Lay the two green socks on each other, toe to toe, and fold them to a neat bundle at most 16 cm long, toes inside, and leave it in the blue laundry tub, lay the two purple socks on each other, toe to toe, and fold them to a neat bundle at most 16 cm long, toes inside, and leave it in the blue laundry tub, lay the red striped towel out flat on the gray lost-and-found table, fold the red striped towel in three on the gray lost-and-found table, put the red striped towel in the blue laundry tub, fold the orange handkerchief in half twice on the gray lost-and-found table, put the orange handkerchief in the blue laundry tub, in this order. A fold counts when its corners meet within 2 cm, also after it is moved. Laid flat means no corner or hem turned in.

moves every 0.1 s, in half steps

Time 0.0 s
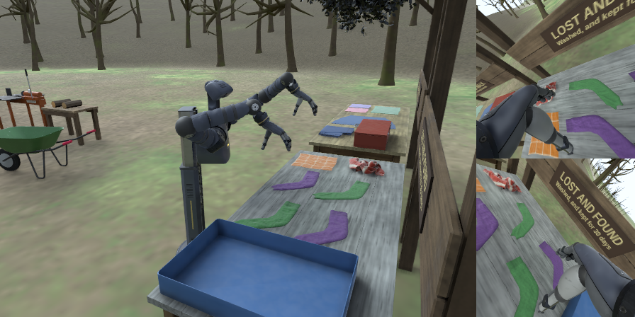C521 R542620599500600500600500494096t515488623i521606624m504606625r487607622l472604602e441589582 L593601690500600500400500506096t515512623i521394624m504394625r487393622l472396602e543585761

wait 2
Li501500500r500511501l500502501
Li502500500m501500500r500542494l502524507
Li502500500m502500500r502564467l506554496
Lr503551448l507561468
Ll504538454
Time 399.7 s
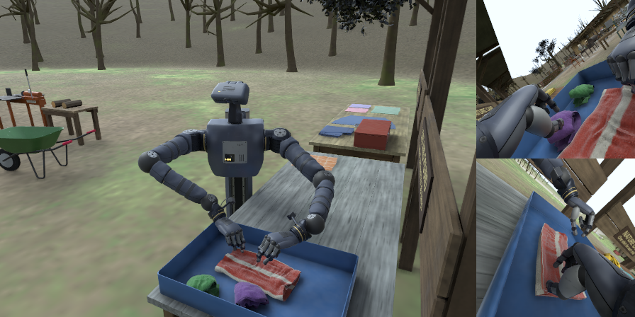C521 R495698514520595477563469429017t515524624i515570625m506543574r490540566l479539559e402621562 L517682473446581476574559533006t515468624i516438626m506456574r490460566l479461559e591649562

R496470495499500498500t500499500e498468501 Le496494500
R488472492499498498500t500501500e492472506
R472476479497496497500
R457476466493496494500
R449478461492494492500
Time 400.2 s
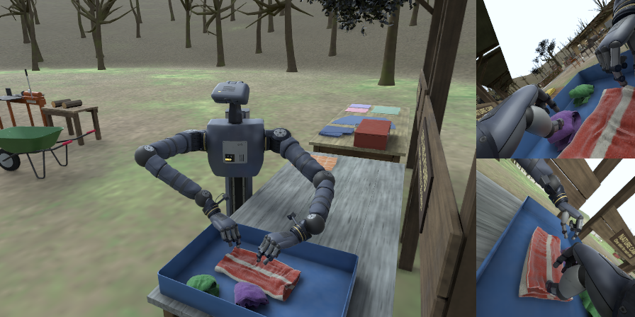C521 R490691509523594475564465431017t515524624i515570625m506543574r490540566l479539559e397616565 L517681473446581476574559533006t515468624i516438626m506456574r490460566l479461559e591649562

R444482461494494492500
R443484459493494494500
R448484459493494494500
R458486468493494494500
R469490478496496495500
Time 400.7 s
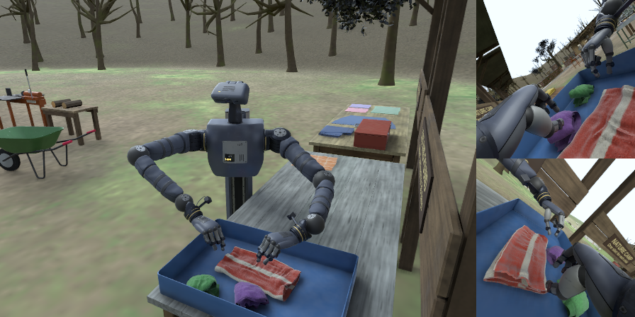C521 R477686499530591471565458437017t515524624i515570625m506543574r490540566l479539559e388618571 L517681473446581476574559533006t515468624i516438626m506456574r490460566l479461559e590649562

R484494487
hold
hold
hold
hold
hold
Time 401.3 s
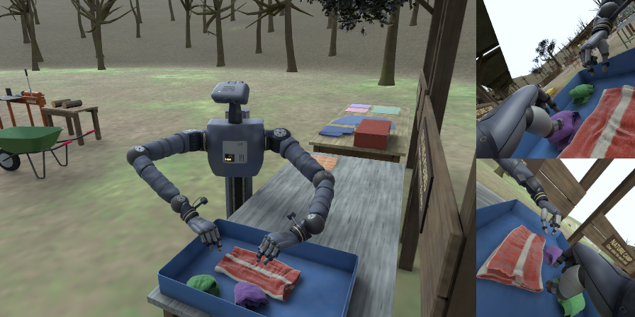C521 R474685497532590470566456438017t515524624i515570625m506543574r490540566l479539559e387618572 L517682473446581476574559533006t515468624i516438626m506456574r490460566l479461559e590649562

R494494507500504500500t500491500i500509500 L501494508501496497500t500508500i499492500
R487486514501510502500t500482500i500517500 L504486520505490496500t500517500i499483500
R474474526503518503500t500475500i500524500 L507474536506482493500t500524500i499476500
R467464536506524504500t500474499i500525499 L508466549506476489500t500527500i500474500
R464462537506524504500t500480499i500519498 L507466553508476488500t500526500i500475499
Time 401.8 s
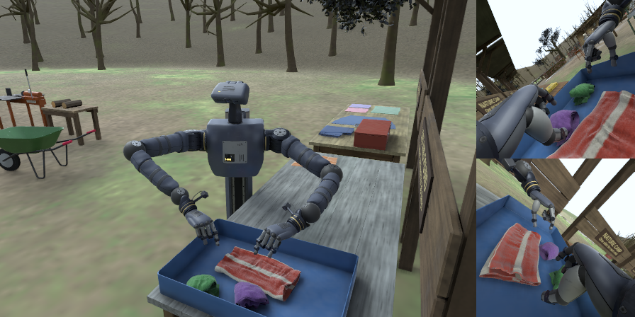C521 R469680502526591469558459429054t515500625i515595626m506543574r490540566l479539559e383612576 L518677480455585473572553544041t514491625i515414626m506456574r490460566l479461559e602641567

R466466536506524504500t500488498i500511498 L509468551509476490500t501521498i501480497
R471472530504522505500t500495499 L507474543508478492500
R478478520503516503500 L504480531506484493500
R483482516503512501500 L504486524504488494500i500497499e502420504
R485484515503510503500 L504488524505490496500
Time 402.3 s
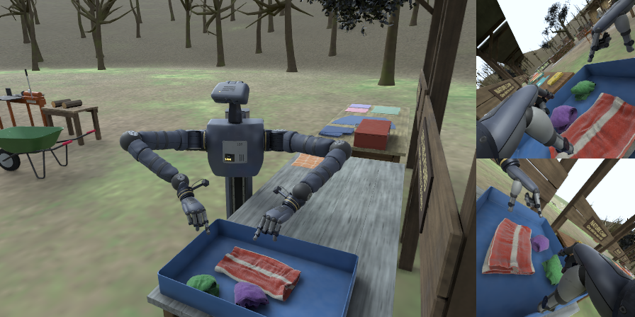C521 R461673509519593468545463419072t515488623i515606624m506543574r490540566l479539559e378604582 L521670490466589470567545559070t515512623i515398625m506456574r490460566l479461559e609615571

R485484515503510503500 L504488524507490495500
R485484515503510501500 L503486523505488496500
R487486516503510501500 L504486520503488497500
R491490510501508502500 L505490511501492497500
hold
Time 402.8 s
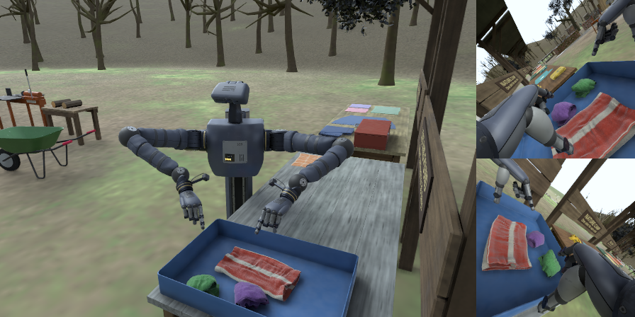C521 R457669513514594469538465414072t515488623i515606624m506543574r490540566l479539559e377600586 L522667496472591470563541566071t515512623i515396624m506456574r490460566l479461559e612615574

hold
hold
hold
hold
hold
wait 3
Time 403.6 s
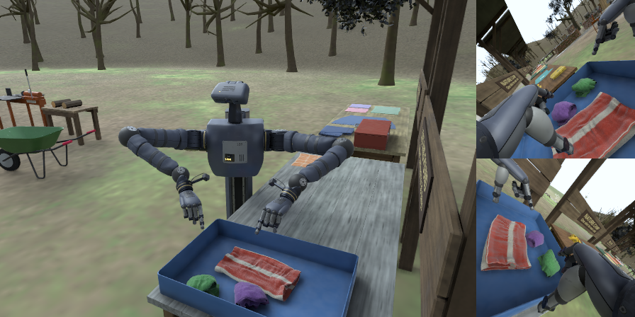C521 R457669513514594468538465414072t515488623i515606624m506543574r490540566l479539559e377600586 L522667496472591470563541566071t515512623i515396624m506456574r490460566l479461559e612615574

B498500503
B492500511
L501498502 B486500520
L502496506500498500500 B480499529
L504496505 B474499537
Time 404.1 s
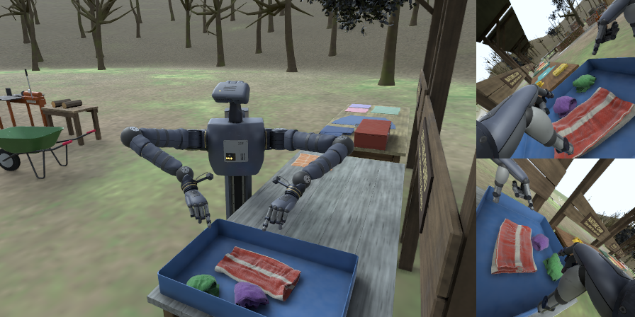C521 R465669516516594469543466416072t515488623i515606624m506543574r490540566l479539559e381600585 L530667503474591469559541570071t515512623i515396624m506456574r490460566l479461559e616616586

R503498503 B468499544
L502498504 B462498550
B458498558
R502498504 B454497563
B450497568
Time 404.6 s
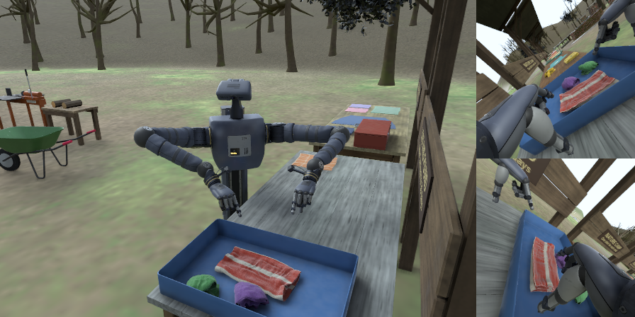C521 R493669535522594473559466427072t515488623i515606624m506543574r490540566l479539559e396600584 L560667535481591464543541581071t515512623i515396624m506456574r490460566l479461559e626616634

L501500502 B447497572
R498498501500500500500 B445496575
B443496579
B442496579
B441496579
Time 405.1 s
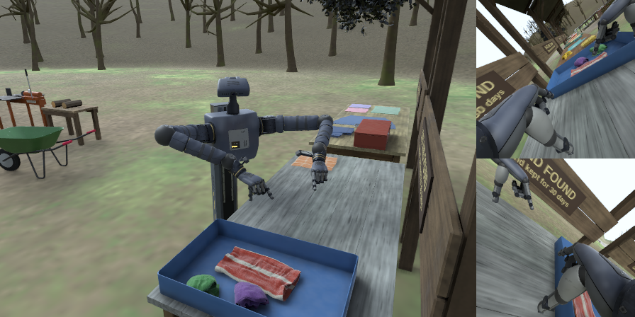C521 R525669570528594481578466447072t515488623i515606624m506543574r490540566l479539559e418600589 L589667589492591460517541590071t515512623i515396624m506456574r490460566l479461559e623616704

B441495580
B442495579
B445496575
B447496570
B449496568
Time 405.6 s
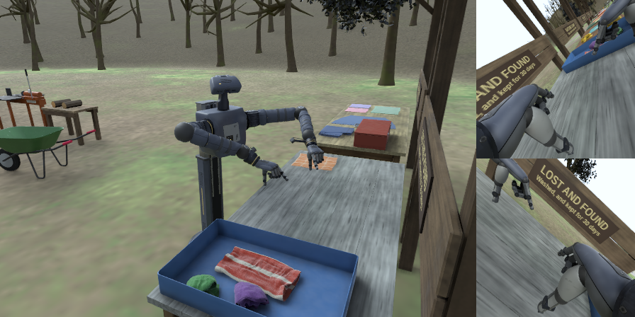C521 R545669614533594490590466473072t515488623i515606624m506543574r490540566l479539559e437600600 L600667652505591459490541591071t515512623i515396624m506456574r490460566l479461559e599616771

B453497564
B458497557
R499500498 B462497551
B467498544
L500500496 B472498535
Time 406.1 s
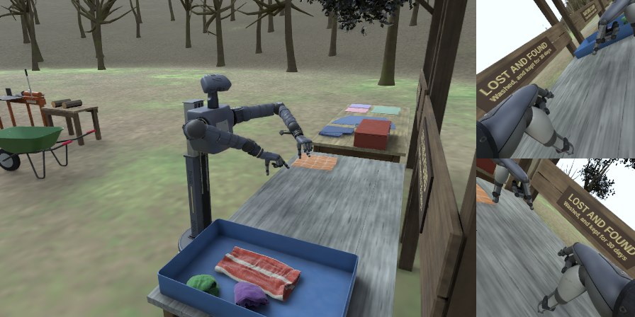C521 R551669649534594497594466493072t515488623i515606624m506543574r490540566l479539559e449600611 L596667698513591461470541586071t515512623i515396624m506456574r490460566l479461559e569616814

R498502496 B478499528
B484499520
R500502496 L500502496 B491499513
hold
hold
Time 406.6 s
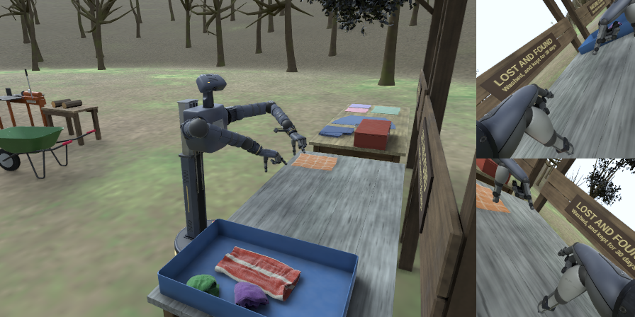C521 R550669659534594500594466499072t515488623i515606624m506543574r490540566l479539559e451600615 L592666711516591462465541584071t515512623i515396624m506456574r490460566l479461559e558616825

hold
L500500500
hold
hold
hold
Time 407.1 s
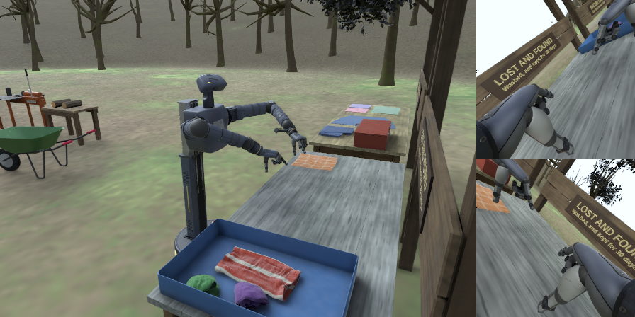C521 R550669659534594500594466499072t515488623i515606624m506543574r490540566l479539559e451600615 L593667711516591462465541584071t515512623i515396624m506456574r490460566l479461559e558616825

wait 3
B500500500
hold
Li501498499m500501501
Li503498499m499498515
Li506498500m498485536
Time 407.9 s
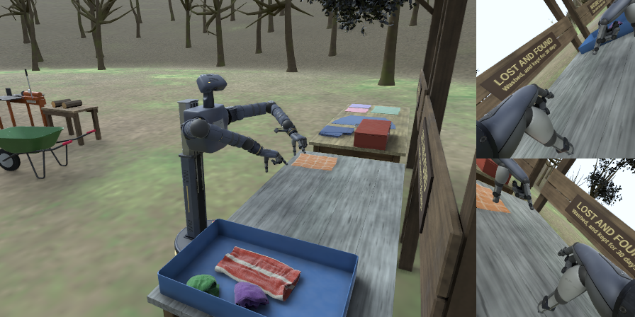C521 R551669659534594500594466500072t515488623i515606624m506543574r490540566l479539559e451600615 L593667711516591463464541584070t515512623i516397625m506457578r490460566l479461559e558616825

Li507497499m499453546
Lm501442534
Lm502458513
Lm502478501
Lm500491500
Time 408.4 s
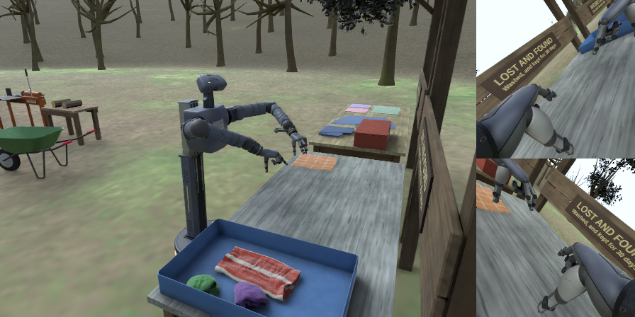C521 R551669659534594500594466500072t515488623i515606624m506543574r490540566l479539559e451600615 L593667711516591463464541584096t515512623i523398626m506399625r490460566l479461559e558616825

hold
Lm500498500
Ri501500500
Ri503500500m499501509
Ri505500500m499510530
Ri507502500m499538547
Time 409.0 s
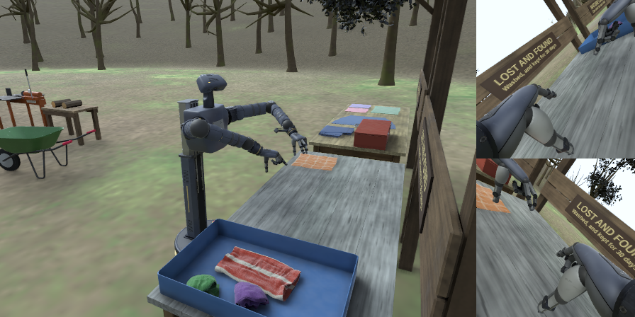C521 R550669659534594500594466500070t515488623i518602625m505544586r490540566l479539559e451600615 L593667711516591463464541584096t516512623i523398626m506394625r490460566l479461559e558616825

Ri506503499m501553540
Rm501547519
Rm501531503
hold
Ri500501500
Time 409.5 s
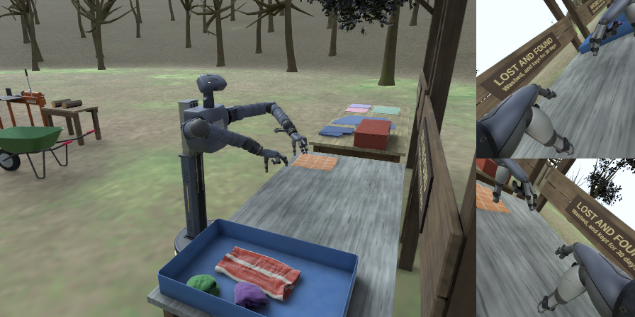C521 R550669659534594500594466500096t515488623i524605624m506604625r490540566l479539559e451600615 L593667711516591463464541584096t516512623i523398626m506394625r490460566l479461559e558616825

hold
Rt500506501i500496501m500497500
R492500492501502502500t500516501i500485501m500488500e490508496 L505504507503496501500
R480502484501506502500t500516501i500486501m500487500e476516490 L512510517503492503500
R463504470500512504500t499513500i500488500m500488500e460518487 L522520532506484504500
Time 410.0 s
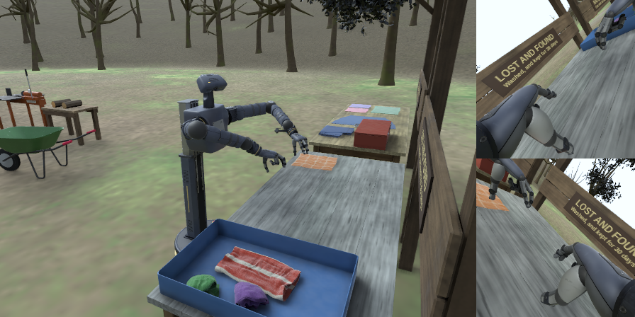C521 R548670657533594499594467496075t516503624i524592625m506594625r490540566l479539559e449602614 L595668714516592465460539583096t516512623i523398626m506394625r490460566l479461559e558616826

R448504455501518508500t499513500i500488500m500488500e444524485 L533528547510478504500
R440506445502522510500t500508500i500488500m500488500e433522485 L540532557514474507500
R436508442500522511500t500508500i500495500m500488500e427526487 L541534561513470510500
R436508440500522511500i500495500m500495500 L544538562513470510500
R436508442502522510500t500501500i500499500m500499500 L544538562513470510500
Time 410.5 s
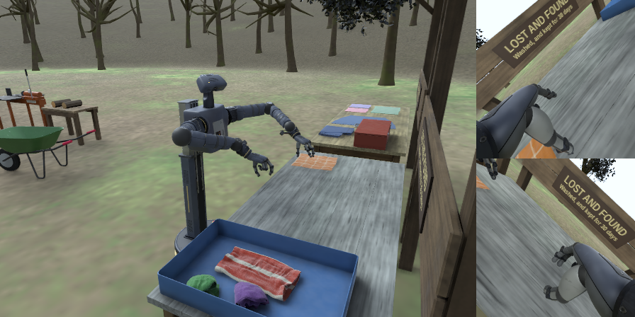C521 R532671642524597495594475478050t515514624i524581625m506579625r490540566l479539559e430608611 L605677728516596479439526575096t516512623i523398626m506394625r490460566l479461559e556619831

R436506442504522509500t501511499i500493499m500496499r500500498l500500499e429526502 L544536562513470510500
R434508443502524510500t500501500i500499500m500499500r499500500l501500500e423530502 L544536562511470511500
R436508442502522510500t501510499i500494499m500494499r500500498l500500499e434524509 L545536559511472511500
R442508446504520509500t500496501i500502501m500501501r500500501l500500501 L546538561510472513500
R456506458503516507500i500502500 L545536559509472511500
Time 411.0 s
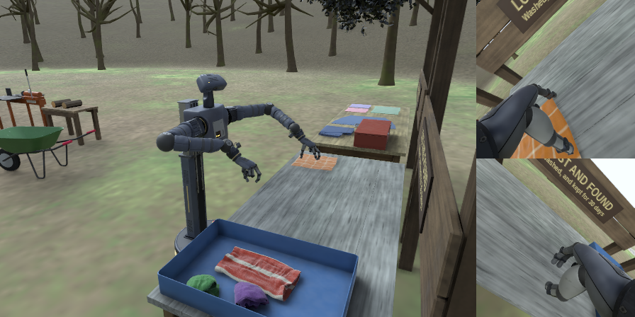C521 R513674625514599494589484457041t516520624i524576625m506576625r490540565l479539559e410615612 L618689748508600494417510554096t516512623i523398626m506394625r490460566l479461559e555620831

R470504471502512506500 L540534557509472511500
R485500485i500501500 L531526543507478510500
L521518528505486507500
L511508515
L504502505500498500500
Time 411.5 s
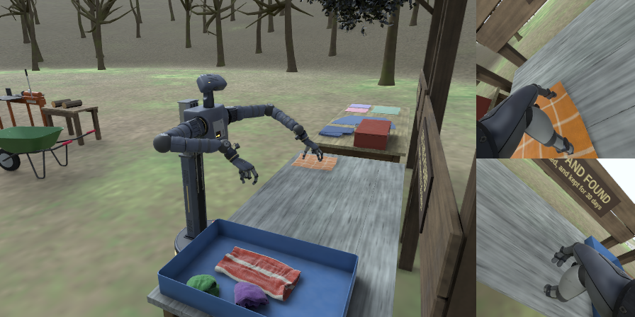C521 R510674623512599494587486454046t515516625i524578625m506578626r490540566l478539560e406616613 L624694757502600499409502542096t516512623i523398626m506394625r490460566l479461559e556622830

hold
hold
hold
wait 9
L500512500
L501526502e504500494
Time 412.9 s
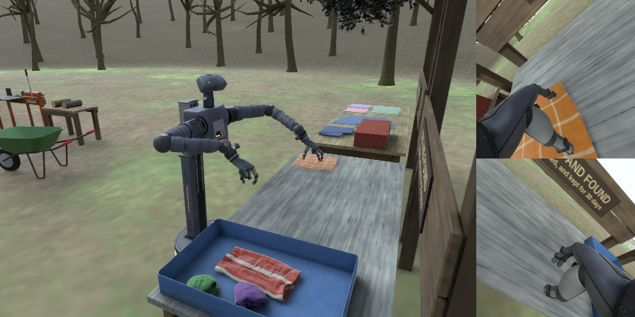C521 R510674623512599494588486454046t515516625i524578625m506578626r490540566l478539560e406616613 L624695757502600499409502542096t516512623i523398625m506394625r490460566l479461559e556622830

L503540503500502500500e503508492
L505544502e504514490
L502540504e503516492
L501528502
L500520500
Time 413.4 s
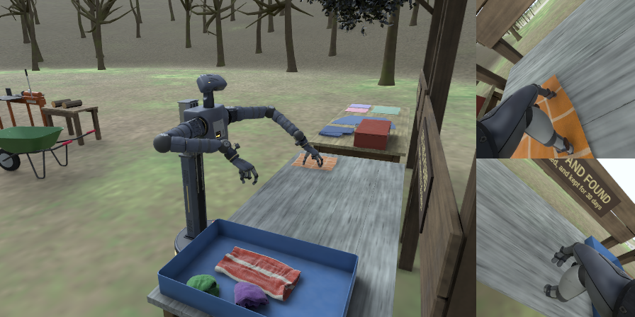C521 R510674623512599494588486454046t515516625i524578625m506578626r490540566l478539560e406617613 L625705757502600499409502542096t516512623i523398625m506394625r490460566l479461559e557625828

L498512496
L491506489
L482504477
L467504458500502500500
L455504441
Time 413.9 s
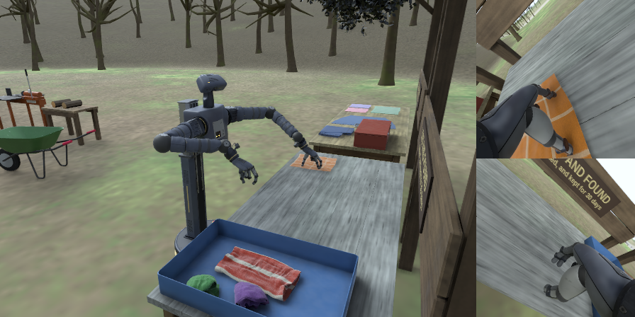C521 R510674623512599494588486454046t515516625i524578625m506578626r490540566l478539560e406617613 L621706752502600499410502543096t514513622i523398625m506393625r490460566l479461559e558627826

L446504429500502500500t502499501e512506471
L442504425e515502463
L442504425500502500500
L443504427
L443504427500502500500t502498501m500500501
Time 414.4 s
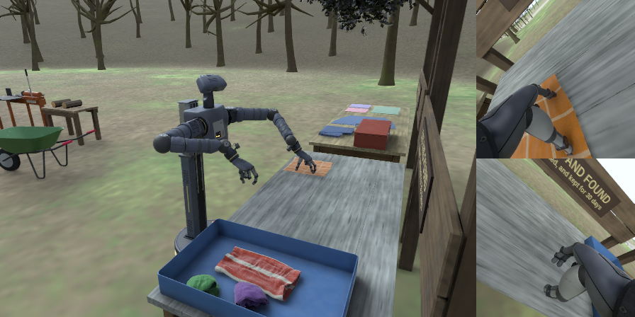C521 R510674623512599494588486454046t515516625i524578625m506578626r490540566l478539560e406617613 L608706734502600499410502544096t514513623i523398625m506394625r490460566l479461559e562628816

R500500500 L442504425
L442504425t503498501e513508438
L442504425500502500500e511506434
L442504425t503499500e508512436
L442506425500502500500e505514435
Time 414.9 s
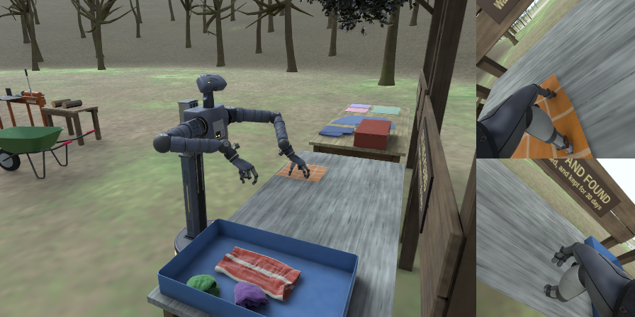C521 R510674623512599494588486454046t515516625i524578625m506578626r490540566l478539560e406617613 L591706712502600499411502546096t516512623i523398625m506393626r490460566l479461559e565631800

L442506425e503510429
L442504425500502500500m501501499
L442504425
L443504427t501500500
L443504427t501499500e487512423
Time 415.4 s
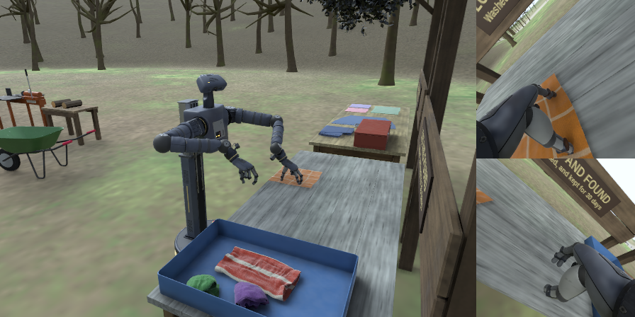C521 R510674623512599494588486454046t515516625i524578625m506578626r490540566l478539560e406617613 L578706694502600499412502547096t515512623i523398625m507394625r490460566l479461559e564634781

L444504424e483506418
L444504424m499500501
L444504424t502498500
L442504425t502497501
L443504427e463510424
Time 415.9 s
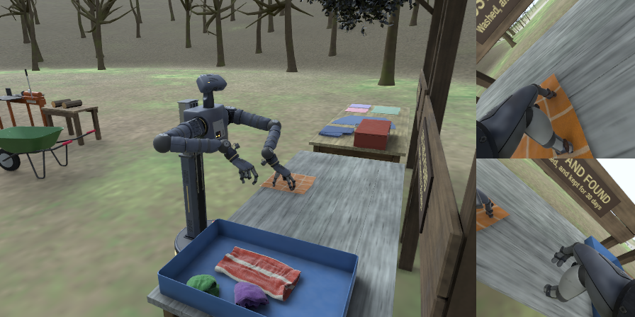C521 R510674623512599494588486454046t515516625i524578625m506578626r490540566l478539560e406617613 L561706671502600499412502547096t516511622i523397625m506393625r490460566l479461559e558637759

L445504428e461508428
L450504434500502500500t502498500e459522439
L461504449m501501500e465532458
L475504467e474530474
L487504486m501502500e486520488
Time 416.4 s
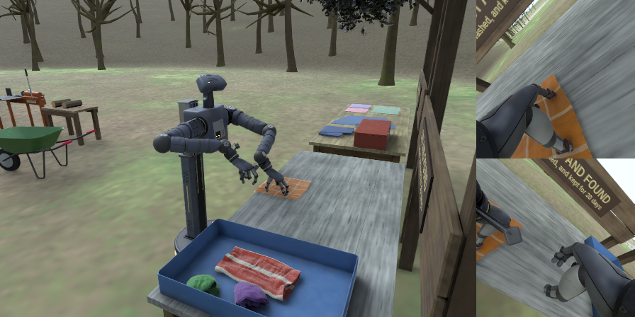C521 R510674623512599494588486454046t515516625i524578625m506578626r490540566l478539560e406617613 L550706656502600499412502548096t516509623i523397625m506393625r490460566l479461559e548642745

Lt501499501m501502500
hold
hold
Lt502500500m500499500
hold
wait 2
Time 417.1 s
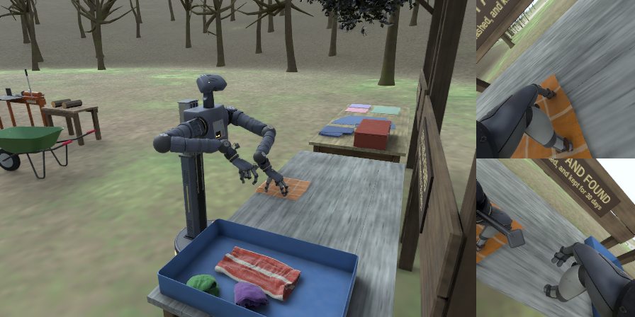C521 R510674623512599494588486454046t515516625i524578625m506578626r490540566l478539560e406617613 L549706655502600499412502548096t516509623i523397625m506394625r490460566l479461559e548643745

hold
Lm499500500
L500504500
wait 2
L500492500e498508501
L500480500t501499500e499514507
L501474502t499502500
L500474504t498492502i501503500m501505500
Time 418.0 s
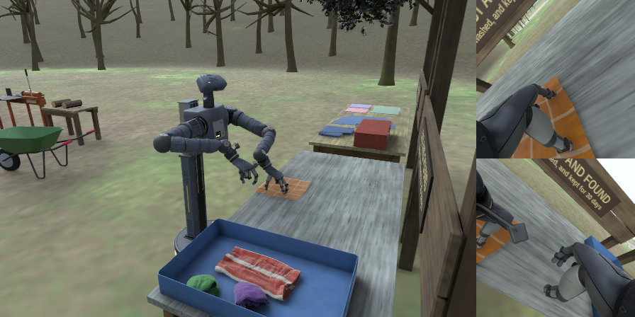C521 R510674623512599494588486454046t515516625i524578625m506578626r490540566l478539560e406616613 L549702655502600499412502548096t516509623i523397625m506394625r490460566l479461559e548645746

R501504508497500499500 L498482512499500498500t498482501i501511500m501512500
R503508516497500497500 L499492524498500494500t499484501m500512500
R506514530498500494500 L501496543495500493500t500489500m500512500
R508518540497500493500 L501496558493500490500t500490500i500508499m500512500
R509520546494500492500 L499496568495498487500t500496500i500512500m500512500
